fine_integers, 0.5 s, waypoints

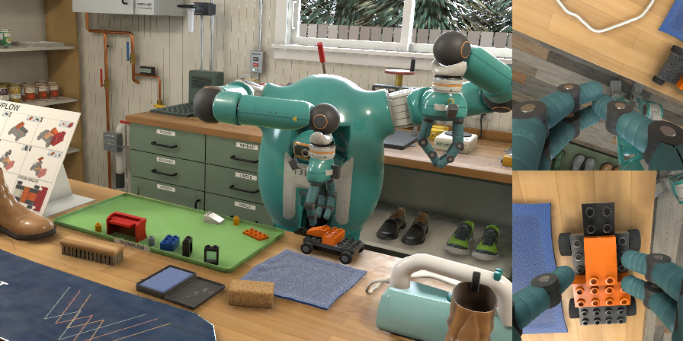R 443 22 86, -1 1 -100, -94 35 1, 38, tips 0 -28 145, 12 27 146, -12 27 146. L 493 272 256, 0 1 -100, 0 -100 -1, 0, tips 0 4 145, 12 -4 146, -12 -4 146. Base. Camera 1728 71 541, -95 -15 -26, -17 99 4
44332,2151,8563,17864,-25738,-192,3812,0,-2788,14489,1152,2745,14631,-1151,2725,14594,49258,27211,25568,-31349,5,-75,0,0,409,14518,1152,-429,14646,-1151,-428,14648,0,0,0

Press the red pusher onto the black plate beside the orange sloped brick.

45483,-14051,10042,10203,-29626,-90,10486,0,-6200,14582,1152,6122,14672,-1151,6098,14635,49291,27178,25427,-31346,6,-40,0,0,326,14493,1151,-244,14558,-1151,-243,14560,4,2,0
